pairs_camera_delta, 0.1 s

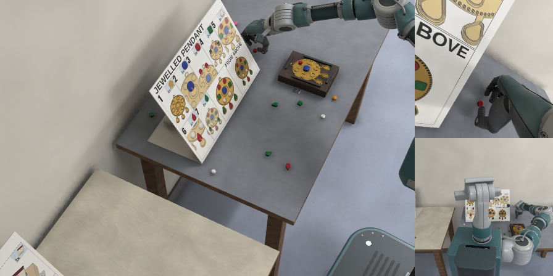R 164 -309 2005, 4 58 82, -72 -55 42, 15, tips 18 26 107, 17 68 108, 6 43 75, -10 40 66, -22 40 59. Base. Camera 1471, -3 -58 -81

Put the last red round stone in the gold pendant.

position x=+1 y=+1 z=+3 grip=+1 thumb thumb_x=+0 thumb_y=+0 thumb_z=+0 index index_x=+0 index_y=+0 index_z=+0 middle middle_x=+0 middle_y=+0 middle_z=+0 ring ring_x=+0 ring_y=+0 ring_z=-1 little little_x=+0 little_y=+0 little_z=+0 | base forward=+0 left=+0 turn_left=+0.0
